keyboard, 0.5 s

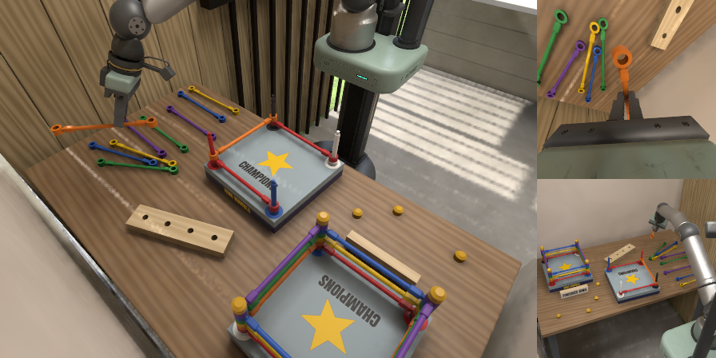R -354 463 606, -35 91 -24, 10 -22 -97, 8. Base. Camera 654, -2 74 67, 100 2 0

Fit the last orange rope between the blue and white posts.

> d133 r9 s17 i1 q11 l1 x8
